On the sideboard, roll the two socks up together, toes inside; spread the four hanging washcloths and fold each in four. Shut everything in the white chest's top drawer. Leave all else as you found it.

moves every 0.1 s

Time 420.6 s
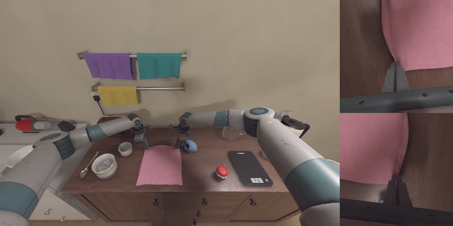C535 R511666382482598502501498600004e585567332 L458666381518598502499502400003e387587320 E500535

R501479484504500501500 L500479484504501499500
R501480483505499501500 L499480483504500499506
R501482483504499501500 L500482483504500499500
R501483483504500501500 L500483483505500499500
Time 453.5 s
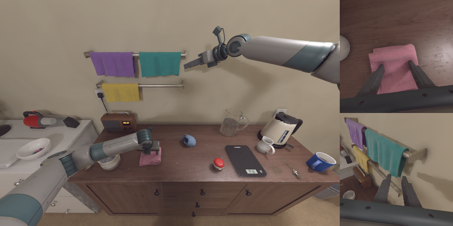C535 R523534420439543567574500567030e618516310 L467665370500594534600500499070e389605313 E500535

L495501521501500500500
L494501527
L493501531502500500500
L493501532
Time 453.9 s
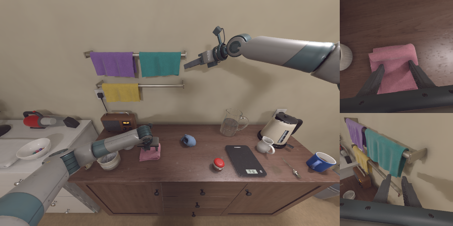C535 R523534420439543567574500567030e618516310 L465665379500594534600500499070e390603315 E500535

L493500532502500500500
L493500533
L493501533502500500500
L493501533
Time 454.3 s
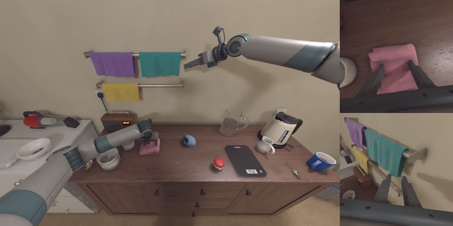C535 R523534420439543567574500567030e618516310 L463665390501593536600500499070e393601317 E500535

L493500532502500500500
L493500532
L493501532502500500500
L493501532502500500500
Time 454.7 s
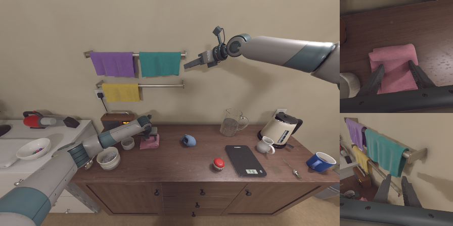C535 R523534420439543567574500567030e618515310 L461665402501593537600500498070e397600320 E500535

L492500532
L493500533502500500500
L493500533503500500500
L493501532
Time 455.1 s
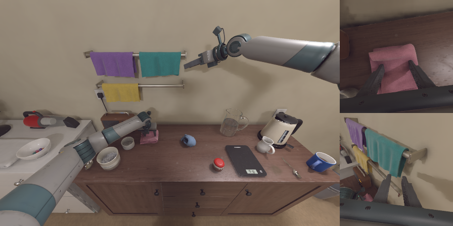C535 R523534420439543567574500567030e618515310 L459665414501592538600500498070e402598323 E500535

L493501531
L493500531502499500500
L494500526
L495501519
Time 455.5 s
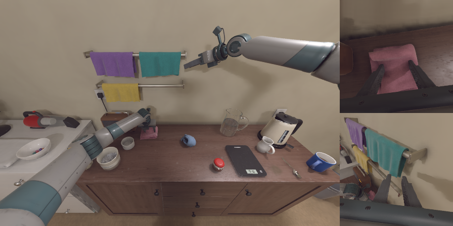C535 R523534420439543567574500567030e618515310 L457665425501592540600500499070e409595327 E500535

L497501510
hold
L499500501
hold
hold
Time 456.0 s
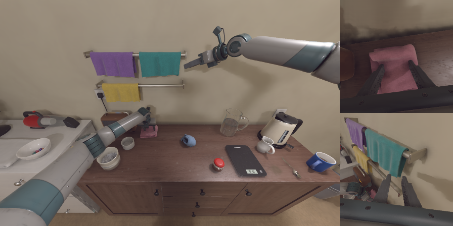C535 R523534420439543567574500567030e618515310 L456665427500592540600500499070e411595328 E500535

L499491497
L499481494501501500500
L498467490502501500500
L496458487503503499500
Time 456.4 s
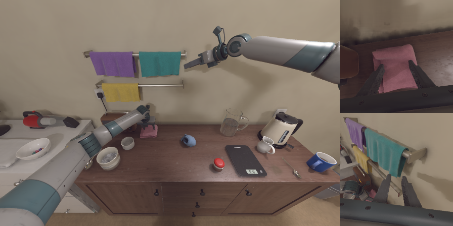C535 R523534420439543567574500567030e618515309 L456660426501591541600500498070e408593327 E500535

L493452485505505498500
L491452484507508497500
L490452483509510496500e458489486
L490452483509510496500e458487484
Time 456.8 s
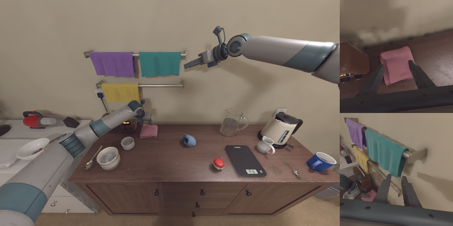C535 R523534420439543567574500568030e619515309 L453641420508586550599497488070e393590323 E500535

L489452483509510496500
L490452483509510496500
L490451483509510496500
L490451483509510496500
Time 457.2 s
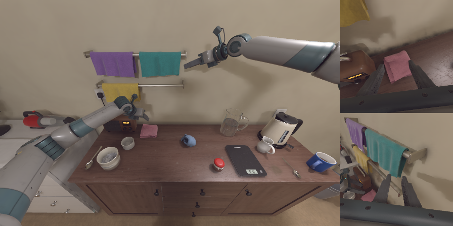C535 R523534420439543567574500568030e619515309 L449623414519579558597495476070e379585316 E500535

L490451485509510496500
L490451487509510496500
L491450490509510496500
L491449493509510496500
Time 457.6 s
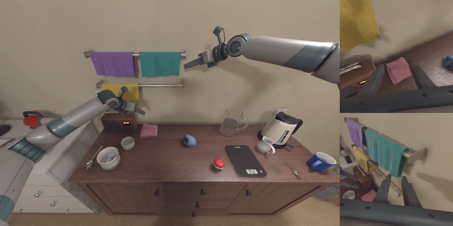C535 R523534420439543567574500568030e619515310 L446606410530571563593493463070e368581310 E500535

L492449496509510496500e483482490
L492448498509510496500
L492447499509509496500
L492447499509509496500
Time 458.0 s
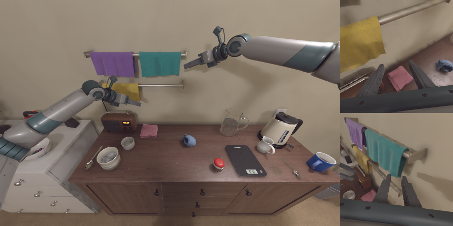C535 R523534420439543567574500568030e619515310 L442587410541562567588494452070e362574305 E500535

L492447499509509497500
L492448499509510497500
L494448501509510497500
L498447505509509496500
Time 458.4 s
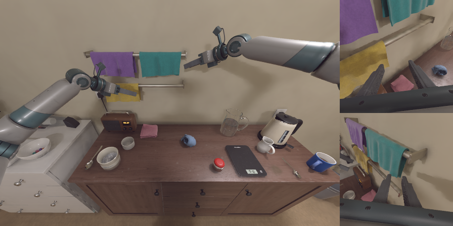C535 R523534420439543567574500567030e619515310 L440568410551553567581497441070e358569303 E500535

L504449510508508496500
L509451515507507497500
L513453518506506498500e519484522
L513454519506505498500e521483523
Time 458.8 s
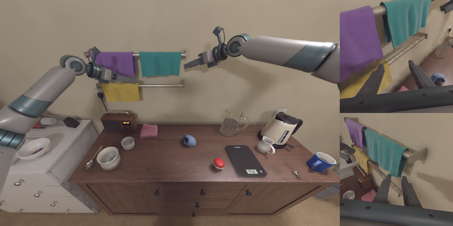C535 R523534420439543567574500567030e619515309 L443551416559546566575499434070e362564308 E500535

L511462515505504498500e518485519
L508471511504503498500
L504483505502502499500
hold
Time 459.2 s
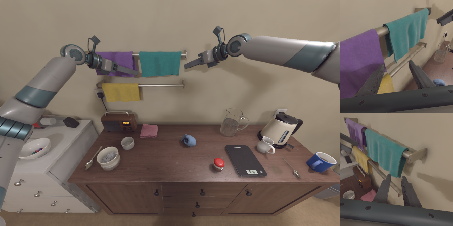C535 R523534420439543567574500567030e619515309 L445542420563542566572500431070e367560313 E500535

hold
hold
R499502500 L503501500500500500495
R497505502 L506502502
R494509505 L509504505500500500495
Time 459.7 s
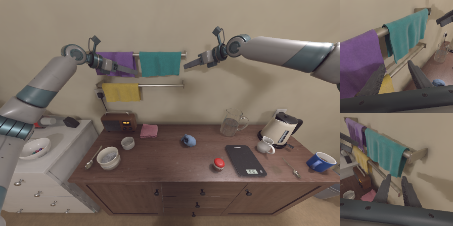C535 R523535420439543567574500568030e618516310 L446542421563542565572500431065e368560314 E500535

R493511507 L511505506
R492513508 L513506507500500500495
R491512508501501501500 L513506507
R490511509 L513506508501499500495
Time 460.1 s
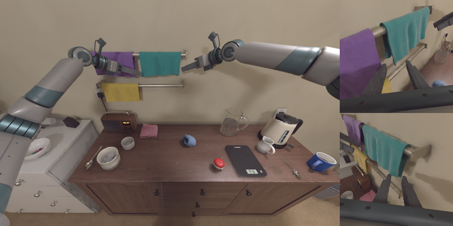C535 R520540424439543567574500567030e616518313 L450544423563542565572500431055e371561316 E500535

R490509509 L513506509
R490508510 L512506510500500500495
R489507511 L512506511
R488507511 L512506511500500500495
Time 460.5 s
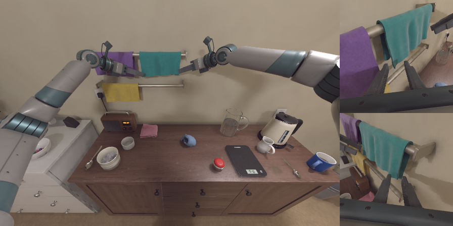C535 R516543428439542567574500567030e611520316 L455547427563542565572500431045e375562319 E500535

R488507511 L512507511
R488506510e482506513 L512507511501500500495
R490506510e483506512 L512507511
R491505508e485508511 L510505508500500500495
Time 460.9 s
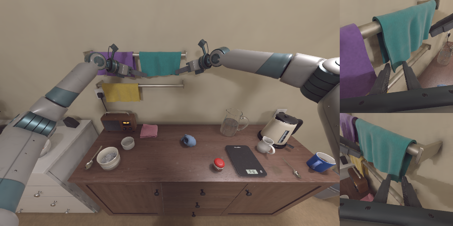C535 R512546432439542567574500567030e606521320 L459550432563542566572500431035e380563322 E500535

R494504506e488508509 L507503506
R496502502e492506506 L504501502
Re494502504 L502499500
hold
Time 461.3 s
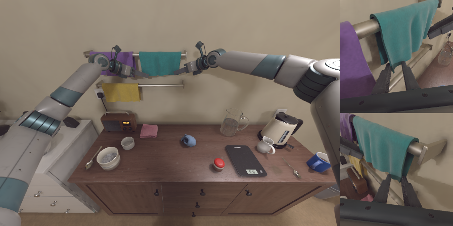C535 R510548434439542567574500567030e604522321 L461551434563542566572500431030e382563323 E500535

hold
hold
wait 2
R502499498
hold
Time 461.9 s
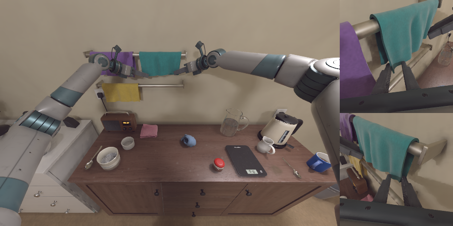C535 R510547434439542567574500567030e604522321 L461551434563542566572500431030e382563323 E500535

R502499498
hold
R501499499
hold
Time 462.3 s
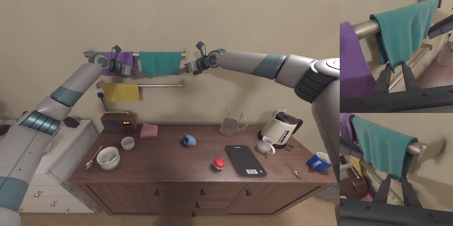C535 R511547435439542567574500567030e604522321 L461551434563542566572500431030e382563323 E500535

hold
hold
R500499498500500500495 L500499498500500501495
hold
R500499498500500500495 L501499498500500500495
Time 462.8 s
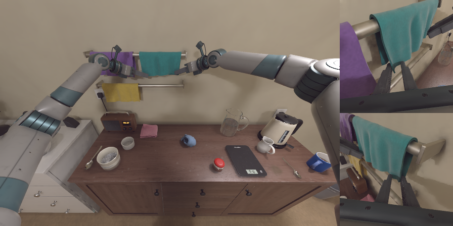C535 R511547435439542567574500567025e604522321 L461551434563542566572500431025e382562323 E500535

L501499499
R500499498500500500495 L501499499500500500495
hold
R500498498500500500495 L500498498501500500495
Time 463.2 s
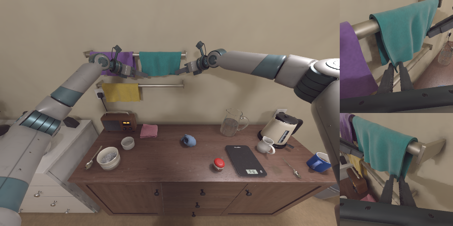C535 R511547435439542567574500567015e604522321 L461551434563542565572500431015e382563323 E500535

hold
R500499498501500500497 L500499498500500500497
R500499498
R501499498500500500497 L501499499500500500497
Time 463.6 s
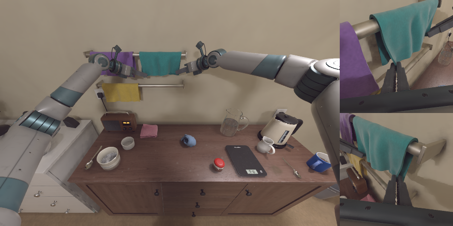C535 R510547435439542567574500567005e604522321 L461551434563542566572500431004e382563323 E500535

hold
hold
hold
hold
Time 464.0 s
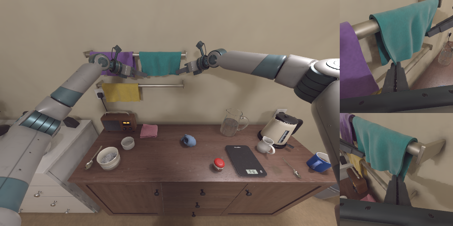C535 R511547435439542567574500567003e604522321 L461551434563542566572500431003e382563323 E500535

R500499498500500500505 L500499498500500500505
hold
R500496494 L500495494499500500500
R500492488499500500500 L500490489
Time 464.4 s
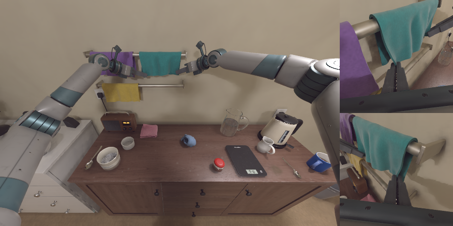C535 R511547434439542567574500567003e604522321 L461551433563542566572500431003e382563323 E500535

R500487481498500500500 L500482482497500500500
R500483474496499499500 L500477476496500500500
R499480470495499499500 L500474473495500500500
R499479469495499500500e506483490 L500473472495500500500
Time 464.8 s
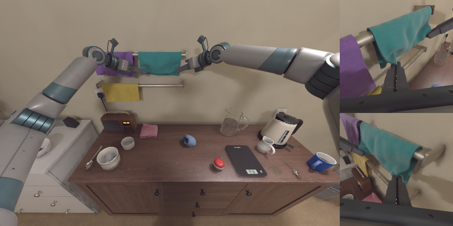C535 R510542427439545565574503567003e607517318 L460544426562545564573497431003e379558322 E500535

R499479470495499500500 L500473472495500500500
R500479471495500500500 L499473472495500500500
R500476472496500500500 L500472473496500500500
R500473473496500500500 L500470474496500500500e498479498
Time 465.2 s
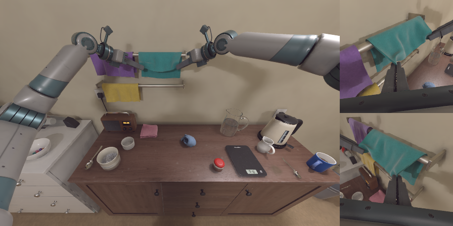C535 R510535417439549563574506567003e610510313 L460535417562548562573493432003e376552321 E500535

R500471474497500500500e502485490 L500469475496500500500e498477498
R500470474497500500500e501483490 L499469476
R500469475497500500500 L499469476497500500500
R500470476496500500500 L500470476497500500500
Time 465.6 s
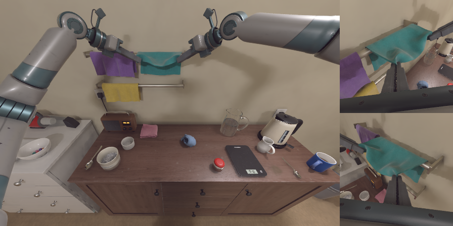C535 R510524408439551561574509566003e612503308 L459524409562551560573491432003e375544319 E500535

R500470477 L500469476496500500500
R501469477497500500500 L500469477496500500500
R501469476497501500500e498483490 L500469476
R501469475497501500500e497482490 L500469476497499500500
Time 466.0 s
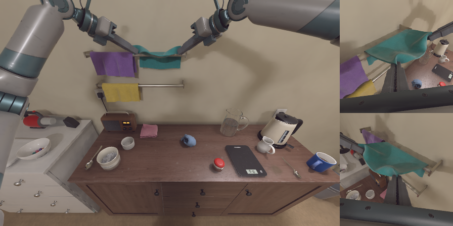C535 R510513400439553559574512566003e612498304 L459513401562553558573488433003e375536318 E500535

R500468476497500499500e496483490 L500468476497499500500
R500468476497500499500 L500468477497499501500
R500468478497501500500 L500468478497500501500
R500468479 L500468479498499500500
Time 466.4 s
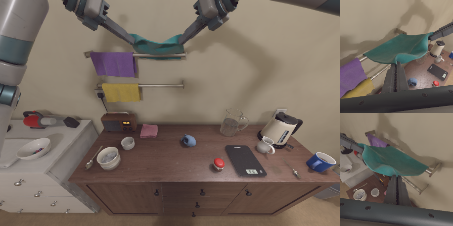C535 R510502392440556558575514565003e611491300 L459502393561556556574486434003e376528317 E500535

R501468480498501500500 L500467479498499500500
R500467479498501500500 L500467479
R500467479498501499500e490483490 L500467479498499500500
R500467479498502500500 L500468479498498500500
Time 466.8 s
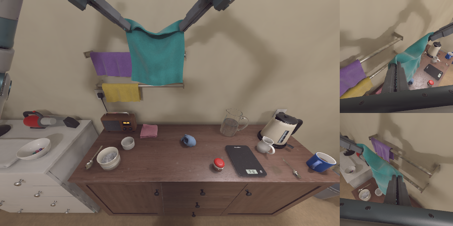C535 R510490385441557557576515563003e609486296 L459490386560557556575485435003e379519316 E500535

R500476481497501500500 L500476481497498500500
R500489483495501500500 L500489483495499501500
R500508490494501500500 L500508490494499500500
R500524497493501500500 L500524497493500500500e495509501
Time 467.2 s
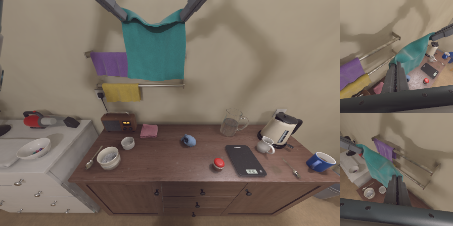C535 R509485380442560555577518561003e607482294 L458485380559560554576482438003e380514315 E500535

R500535502492500500500 L499534502493500500500
R499538503493499500500e503512511 L499537503493500500500
R500538503493500500500 L500537502493500500500
R500536502494500500500 L500536502494500500500
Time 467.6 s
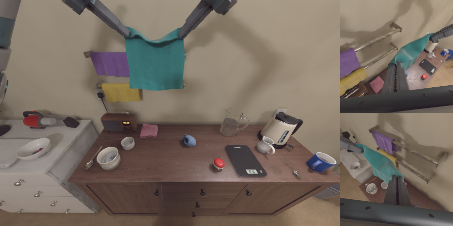C535 R509499381442565549577524559003e609486296 L458499381559565549576476440003e377521315 E500535

R500535503494500500500 L500536503494500500500
R501537505495500500500 L500536505494500500500
R501537507495500500500e501515512 L500537507494500500500
R501537507495500500500 L500537507495500500500
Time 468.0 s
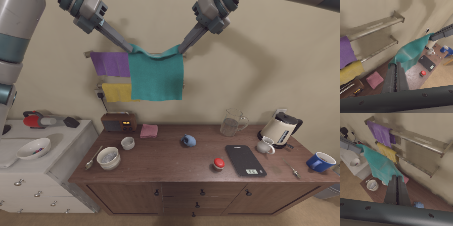C535 R509512383442568545577528557003e611492300 L458512384559568544576472442003e375528317 E500535

R500536506495500500500 L501536507495500500500
R500536506495500500500 L500535506496500500500
R500535507496500500500 L501536506495500500500
R501536507496500500500e499516513 L500536507495500500500
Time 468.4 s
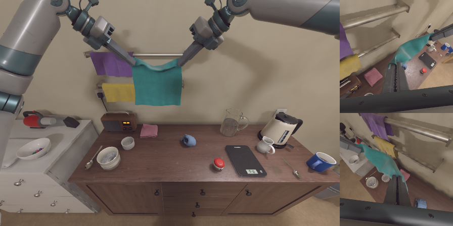C535 R509526386442571540577531556003e611497304 L458526386559571540576469443003e374536317 E500535

R501536507496500500500e498515512 L501536507495500500500
R501536506495500500500e498516512 L500535507496500500500e498517501
R500535506495500500500e497518514 L500536507496500500500
R500535507495500500500e497519514 L500535507496500500500
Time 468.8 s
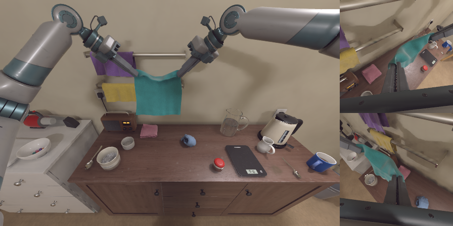C535 R509539389442573536577534554003e611502308 L458539390558573535576466445003e373543317 E500535

R500536507496500500500e496519514 L500536507495500500500
R500536507496500500500e496519513 L500536507495500500500
R500536507496500500500e496519513 L501536507496500500500
R501536507496501500500 L501535507496500500500
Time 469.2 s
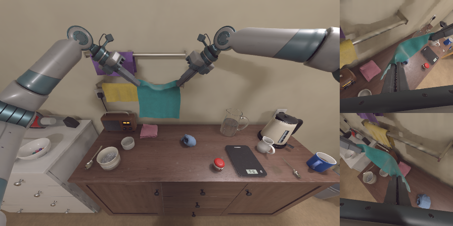C535 R509553392442575532577537552003e610508312 L458553393559575531576462447003e373549318 E500535

R501535507496501500500 L500535506496500500500
R501535507495500500500 L500535506495500500500
R500530506496500500500 L500531506
R500524504497500500500 L501523505497499500500
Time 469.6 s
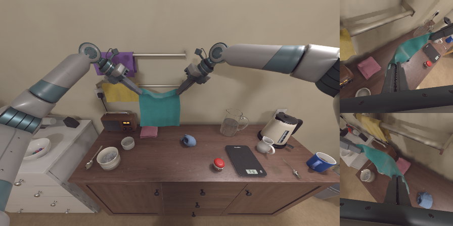C535 R509566395442577528577540550003e609516316 L458566396559577527576459449003e374556318 E500535

R501514502 L501514502
hold
hold
hold
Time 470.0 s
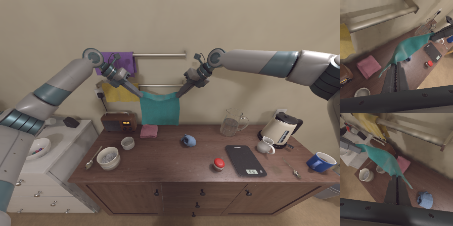C535 R509570396442577527577541549003e609518317 L458569396558577526576459450003e374558319 E500535

hold
hold
hold
R500499498
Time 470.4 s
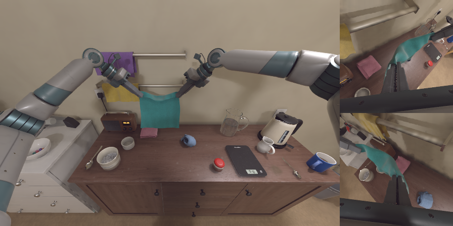C535 R509570396442577527577541549003e609518317 L458569396558577526576459450003e374558319 E500535

hold
hold
hold
hold
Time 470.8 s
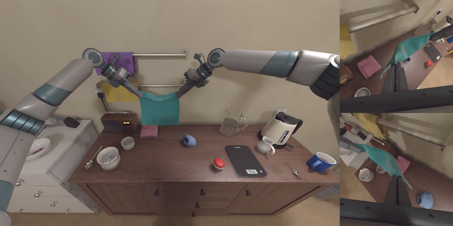C535 R509570396442577527577541549003e609518317 L458569396558577526576459450003e374558319 E500535

hold
R501505499e497503503 L500505499
R501511500499500501500e497506504 L500511500499500500500
R500519501 L500520501
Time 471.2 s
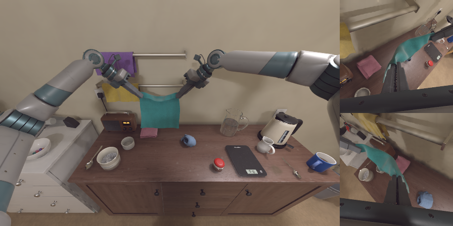C535 R509571396442577527577541549003e609518317 L458571397558577526576459450003e374558319 E500535

R500525502 L500525501
R500529502499500500500 L500528501499501500500
R500529501 L499529501
R501528501499501500500 L499529502
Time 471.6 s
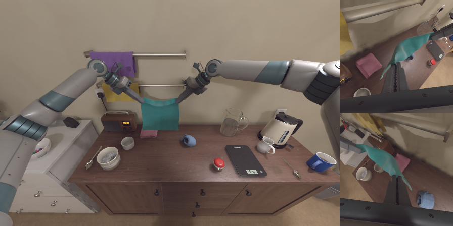C535 R509581397442577525577542548003e609523319 L458581397559577524576458450003e373564318 E500535

R501529501499501500500e496515507 L499529501499500500500
R501529501 L500528502
R500529501499500500500 L500529502
R500529502499500500500 L500529502499500500500
